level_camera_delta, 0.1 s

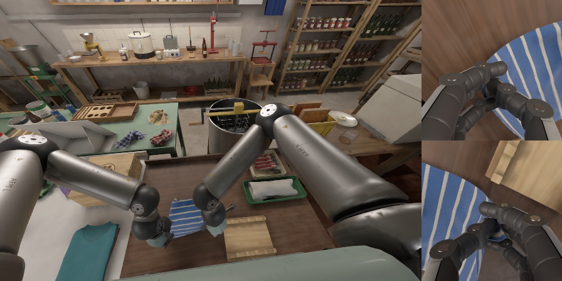R 20 696 156, 5 100 8, 57 4 -82, 0, tips 0 -3 144, 23 -4 142, 0 12 150, -23 -4 143. L -182 684 118, -1 100 7, 37 -6 93, 0, tips 0 3 143, 23 7 143, 0 -12 150, -23 6 143. Base. Camera 779, 0 73 69, 100 0 0

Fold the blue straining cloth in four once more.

R501510489503500501500t500514492i500499500m500481492r500499500 L501510488503500499500t500488494i500500500m500518492r500500500 B500500500
